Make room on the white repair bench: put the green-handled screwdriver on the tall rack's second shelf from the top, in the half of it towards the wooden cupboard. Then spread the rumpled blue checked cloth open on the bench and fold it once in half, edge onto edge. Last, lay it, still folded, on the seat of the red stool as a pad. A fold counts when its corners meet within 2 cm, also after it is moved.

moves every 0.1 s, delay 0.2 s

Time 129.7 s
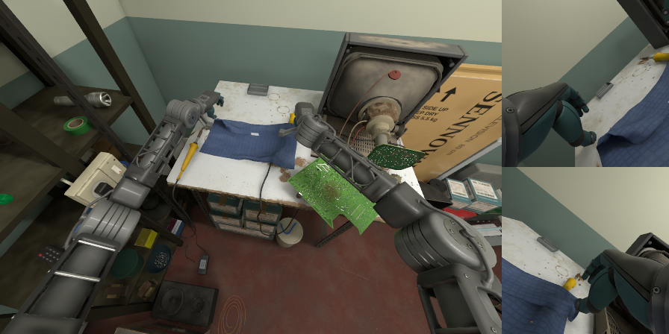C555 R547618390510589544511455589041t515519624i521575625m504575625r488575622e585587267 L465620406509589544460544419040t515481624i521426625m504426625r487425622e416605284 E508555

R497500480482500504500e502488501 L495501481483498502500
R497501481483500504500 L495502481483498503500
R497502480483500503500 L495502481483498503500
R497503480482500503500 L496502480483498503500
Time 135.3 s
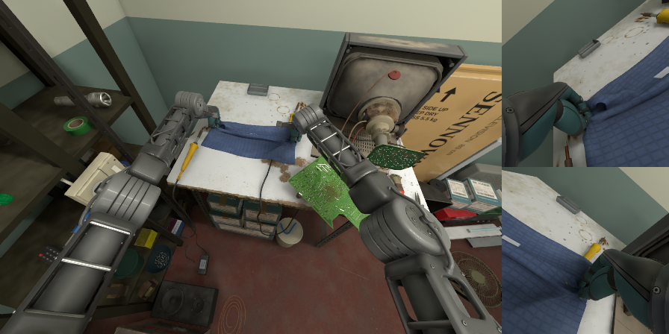C555 R545638384500600501521499598000t515538627i521554627m504550627r488548622e568585272 L460640403500600500476500403000t515452620i523443625m505443625r487448622e434589292 E508555

Rt504537485i498481491m501489494 Lt506471481r500501500
Rt507552473i497473486m502485491
Rt507553470i496471484m502484490 Lt507470481i498525488
Rm503487492
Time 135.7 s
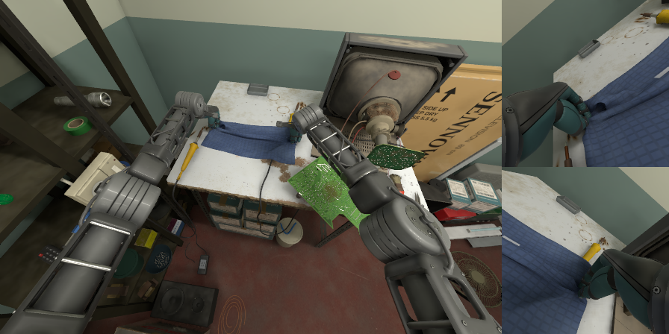C555 R545638384500600500521499598000t515540626i521553626m502547625r488547622e568585273 L460640403500600500476500403000t514451620i521443625m504443625r487449622e434589292 E508555

hold
Lm501515493
Li498526487r500501500
hold
R500497497 L499496498t507469480
R499487496501500499500 L499486496501500500500
R499478496502500499500e516491498 L500477494503500500500
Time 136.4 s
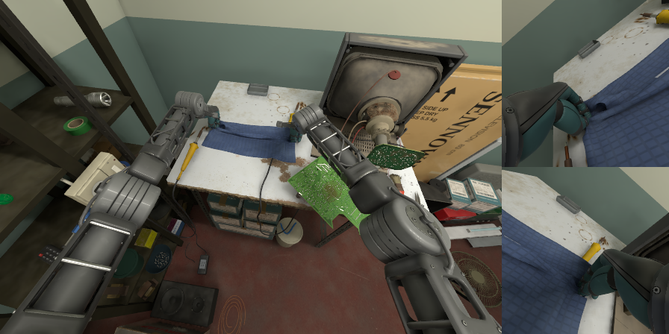C555 R545638384500600500521500598000t516541626i523553626m504546625r488547622e568585272 L460640403500600500476500403000t514452620i522443625m504443625r487450622e434589292 E508555

R499474496503499499500 L500473494503501500500
R500474495503499500500 L500473494502501500500e480502496
R499474494502499500500 L499472493502501499500e481499498
R499471491502499500500 L498472488502501499500e480504496
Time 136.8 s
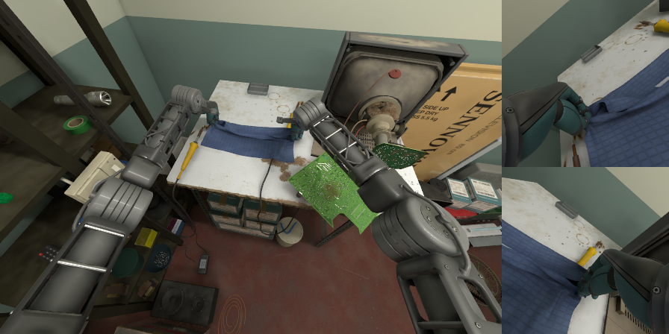C555 R545629382502600503520496598000t516541626i523553626m504546625r488547622e575582272 L460631401500600503476503403000t514452620i522443625m504443625r487450622e426592291 E508555

R497468487502499500500 L498468484502502499500
R498466484502499499500 L498466481502502500500
R498466483502498499500 L498465480502502500500
R497467481502498499500 L497468478502503500500
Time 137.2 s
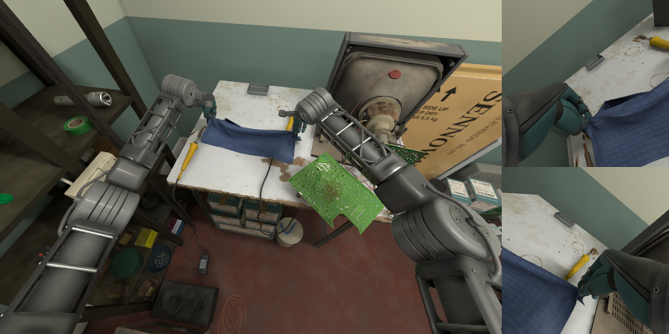C555 R544617378502600507519493598000t516541626i523553626m504546625r488547622e583578270 L459618396501600507474507404000t514452620i522443625m504443625r487450622e417594289 E508555

R497469477502499500500 L496470475502503499500
R496473473502499500500 L495474471502502499500
R495479470501499500500e521493490 L494478469502502500500
R494484468501499499500e520492490 L494483467501502500500
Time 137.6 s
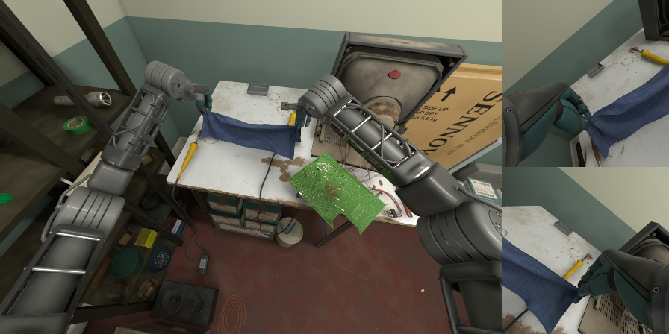C555 R543603370503599510517489598000t516541626i523553626m504546625r488547622e591575267 L458605387502599510471510405000t514452620i522443625m504443625r487450622e408596286 E508555

R494487466501499499500 L494487465501502500500
R493490465501499500500 L493491464501502500500
R493491464501499500500 L493492464501502500500e474505484
R495495472 L495495473
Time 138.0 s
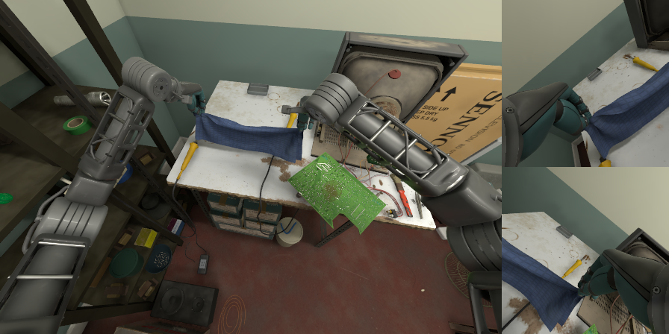C555 R540596356503599513515487598000t516541626i523553626m504546625r488547622e599573262 L455598373502599513468513406000t514452620i522443625m504443625r487450622e399599281 E508555

R498497487 L497497487
hold
hold
hold
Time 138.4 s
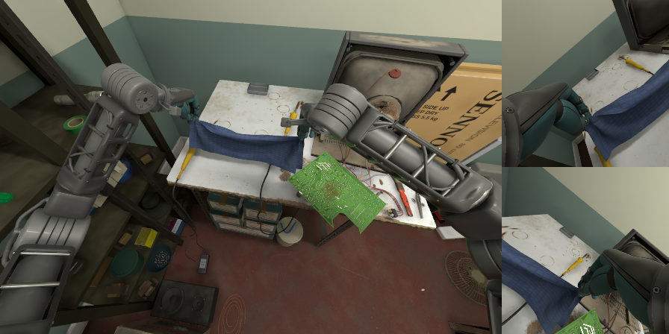C555 R539595347503599514515486598000t516541626i523553626m504546625r488547622e602573260 L453596364502599513467513407000t514452620i522443625m504443625r487450622e393600278 E508555

hold
hold
R500500500
hold
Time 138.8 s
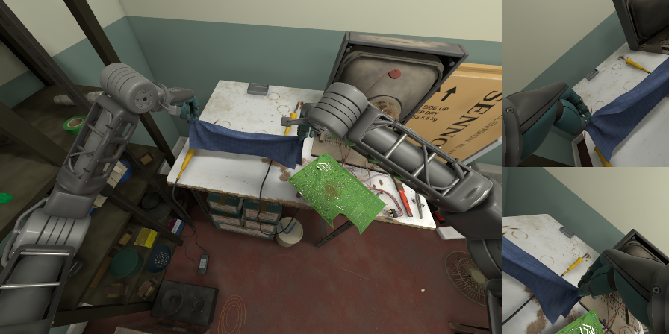C555 R539595347503599513515486598000t516541626i523553626m504546625r488547622e602573260 L454596364502599513467513407000t514452620i522443625m504443625r487450622e394600278 E508555

hold
hold
hold
hold
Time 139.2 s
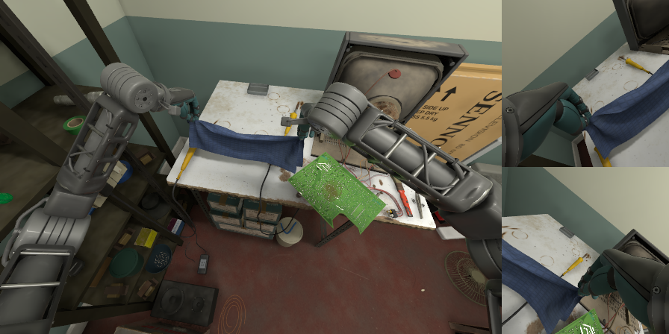C555 R538595347503599513515486598000t516541626i523553626m504546625r488547622e602573260 L454596364502599513467513407000t514452620i522443625m504443625r487450622e394600278 E508555

hold
hold
hold
hold
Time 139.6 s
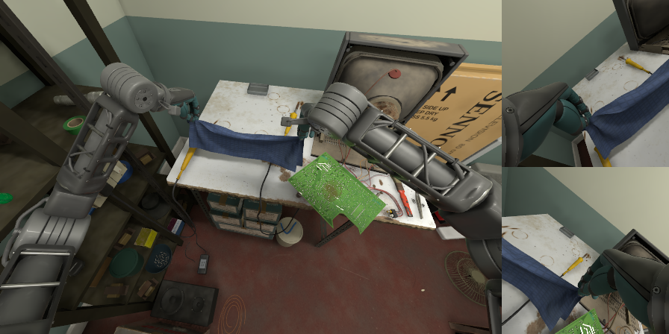C555 R539595347503599513515486598000t516541626i523553626m504546625r488547622e602573260 L454596364502599513467513407000t514452620i522443625m504443625r487450622e394600278 E508555

hold
hold
hold
hold
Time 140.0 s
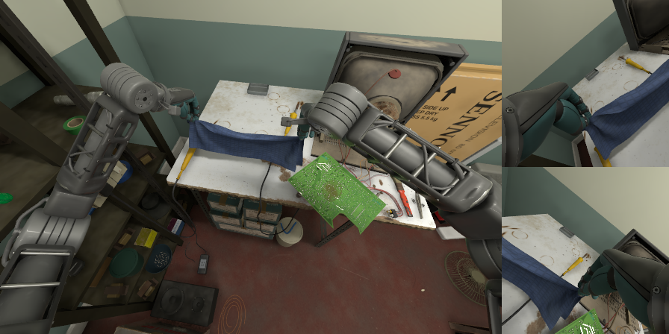C555 R539595347503599513515486598000t516541626i523553626m504546625r488547622e602573260 L454596364502599513467513407000t514452620i522443625m504443625r487450622e394600278 E508555

hold
hold
hold
hold
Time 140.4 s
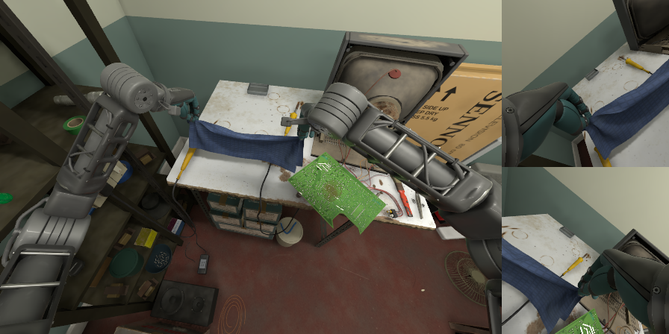C555 R539595347503599513515486598000t516541626i523553626m504546625r488547622e602573260 L454596364502599513467513407000t514452620i522443625m504443625r487450622e394600278 E508555

hold
hold
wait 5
R501507500 L500511498
R503515500 L501521496
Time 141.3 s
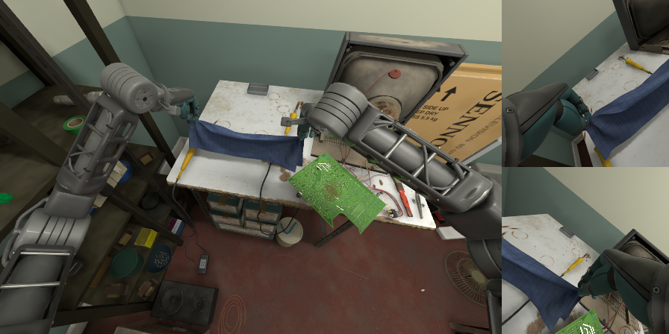C555 R539595347503599513515486598000t516541626i523553626m504546625r488547622e602573260 L454596364502599513467513407000t514452620i522443625m504443625r487450622e394600278 E508555

R504521503 L502528498
R504521507 L503527503
R504521513 L503525512
R503521518 L503522519
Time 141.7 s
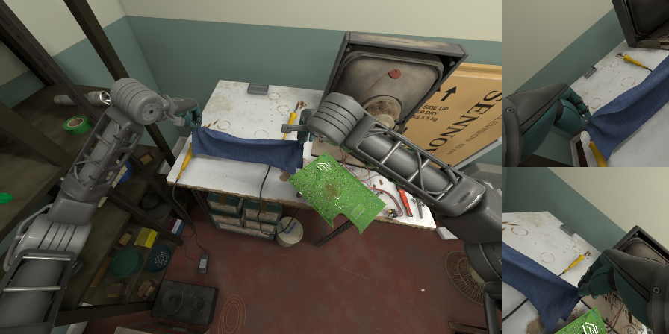C555 R540602349503599513515486598000t516541626i523553626m504546625r488547622e603576260 L454606364502599513467513407000t514452620i522443625m504443625r487450622e392604275 E508555

R503521520 L504521521
R504521520 L504520521
R504520520e492506504 L504519521501499500500
R504520521501500500500e491504505 L504519521
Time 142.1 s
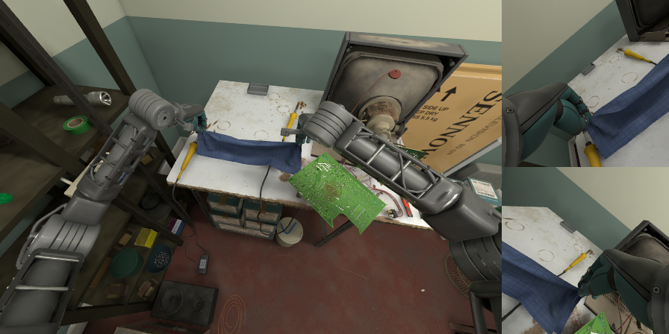C555 R542610356503599513515487598000t516541626i523553626m504546625r488547622e600580261 L456615371502599513467513407000t514452620i522443625m504443625r487450622e397606276 E508555

R504519521 L504518521
R504519520 L504517520500499499500
R504518520 L504515519500498499500
R504518520500501500500 L504515519
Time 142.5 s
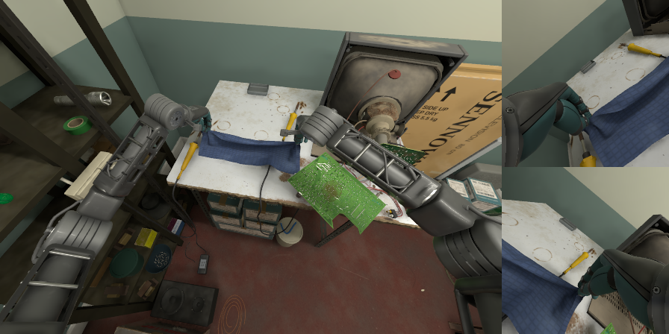C555 R543619365504599514515486598000t516541626i523553626m504546625r488547622e596582263 L457623380503599513468513406000t514452620i522443625m504443625r487450622e402607279 E508555

R504518521 L504515520501498500500
R503516521501501500500 L504515520501498500500
R504515520501501500500 L503513519500498500500
R504515520 L503512519500498500500
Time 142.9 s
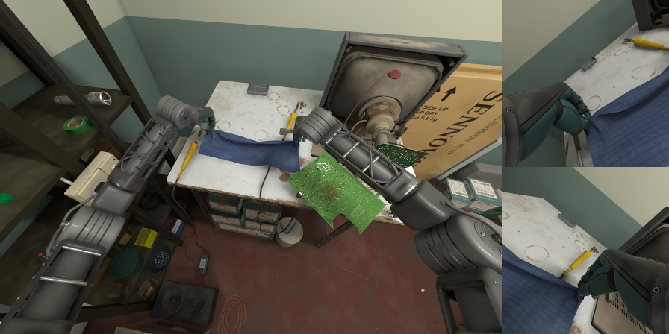C555 R545626374504599514516486598000t516541626i523553626m504546625r488547622e590585266 L459630389503599514471514405000t514452620i522443625m504443625r487450622e409606281 E508555

R504514519 L504512519500498500500
R503513519500501501500 L504511519501498500500
R503512519 L504511519501498500500
R503511518501501500500 L504509518501498499500
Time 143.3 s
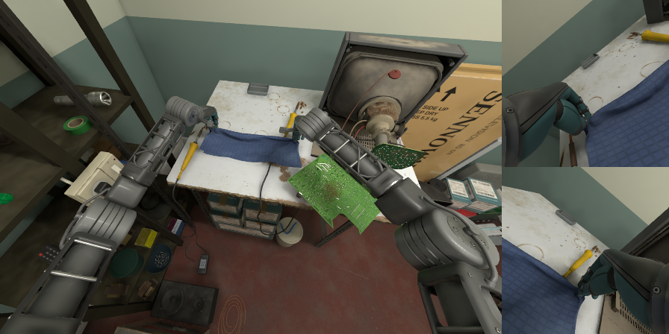C555 R547632381503599513517486598000t516541626i523553626m504546625r488547622e582586269 L461634396502599513473513405000t514452620i522443625m504443625r487450622e416604285 E508555

R502506512 L502506511
L500502504500499500500
hold
hold
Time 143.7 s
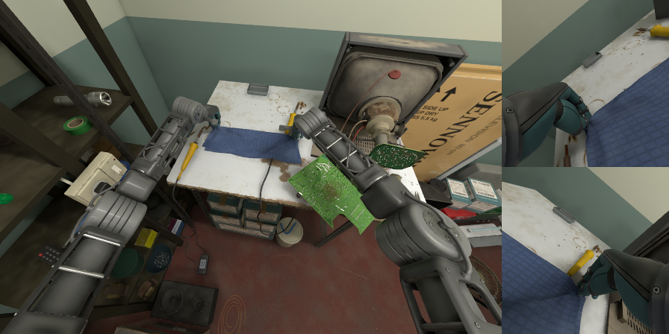C555 R548635386503599514517486597000t516541626i523553626m504546625r488547622e576587271 L462637401503599514475514404000t514452620i522443625m504443625r487450622e422601287 E508555

hold
hold
L500500501
L500499501
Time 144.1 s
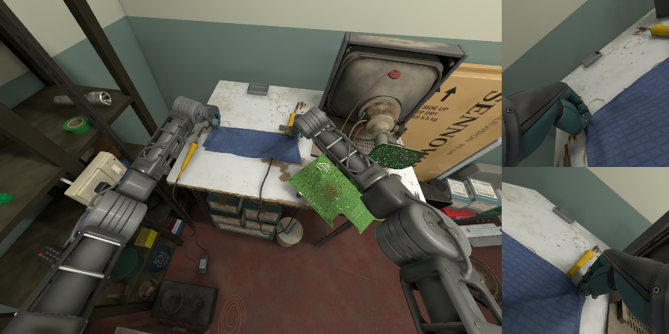C555 R548634386503599514517486597000t516541626i523553626m504546625r488547622e576587271 L462637401503599514475514404000t514452620i522443625m504443625r487450622e422601287 E508555

L500499501
hold
hold
hold
Rt505544475i496473486m501490493r499502500 Lt506473483i498523489m501512494r500498500
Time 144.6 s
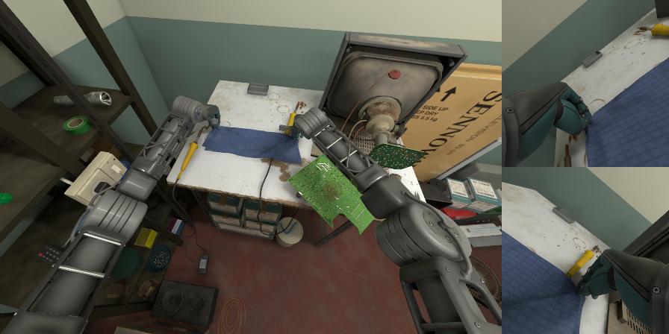C555 R548634386503599514518486597000t516541626i523553626m504546625r488547622e576587271 L462636401503599514475514404000t514452620i522443625m504443625r487450622e422601287 E508555

Rt501521490i498491495m500504498r499512501 Lt503493496i499508496m500501498r500490500
Rt499491498i499513500m500516500r499524502 Lt502518503i499491500m500489500r500482501
Rt499478499i499518500m500520501r500523500 Lt501527504i499485500m500485500r500480500
Rt499475499i498519498m500518500r501515499 Lt502530504i499484500m500485500r500487499
Rt499483500i499511499m500515500 Lt500517502i500490500m500492500r500493499
Rt500495500i500503499m500507500 Lt500505500i500497500m500498500
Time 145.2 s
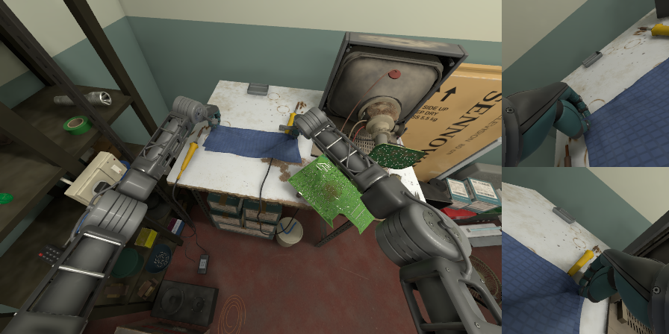C555 R548634386503599514518486597019t515530624i521567626m504563625r487570623e576587271 L462636401503599514475514404022t515470624i521433625m504432625r487431622e422601287 E508555

Lt500499500i500501500
Rt500501500
Rt500501500
hold
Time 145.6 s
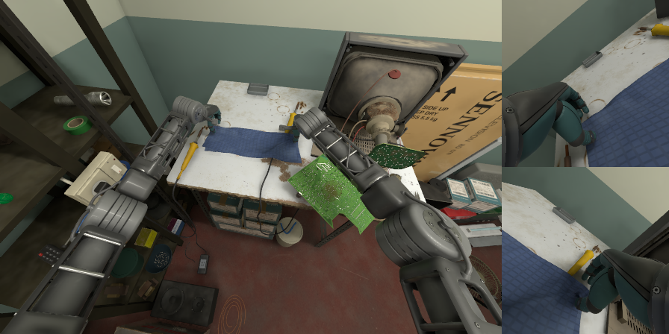C555 R548634386503599514518486597037t515521624i521573625m504572625r488573622e576587271 L462636401503599514475514404036t515479624i521428625m504427625r487427621e422601287 E508555

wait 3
R500495500 L500495500
R500486499 L500485499
R499479497498500500500e504488501 L498479496501503499500
R499480495496500501500e503487502 L495480490502508499500
R498484493495500501500 L491487485503513499500
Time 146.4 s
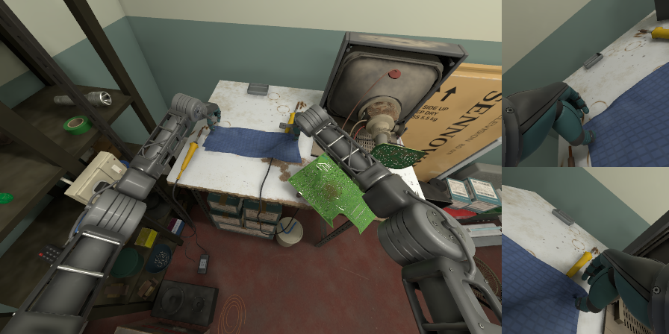C555 R548630386503599513518486597037t515521624i521573625m504572625r488573622e577584271 L462631400503599514474515405036t515479624i521428625m504427625r487427621e420600287 E508555

R497490491494500501500 L490491483504515498500
R497493491493500501500 L490495482504516497500
R498494492493500501500 L490495482505517497500
R498495494494500501500 L492496487504513498500
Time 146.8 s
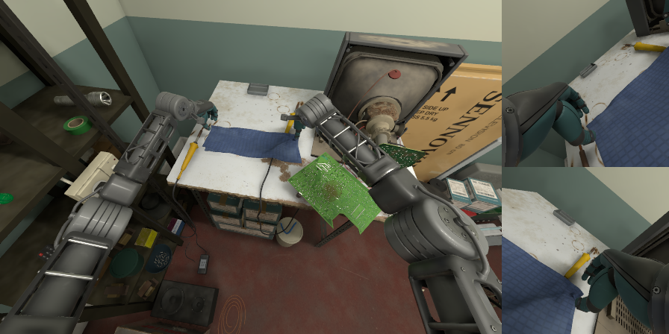C555 R547625382502600505518495598037t515521624i521573625m504572625r488573622e577581271 L458627394509598518456520412036t515479624i521428625m504427625r487427621e410604283 E508555

L496498493502507499500
hold
hold
hold
